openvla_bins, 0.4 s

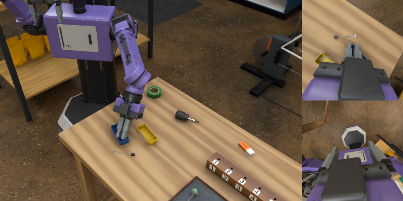R -419 -334 1251, -1 76 65, -99 -8 8, 94. L -102 119 1076, -26 95 15, -90 -30 33, 10. Camera 836, 1 -76 -65

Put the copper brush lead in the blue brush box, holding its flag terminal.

128 128 128 128 128 128 255 127 129 130 128 128 128 22
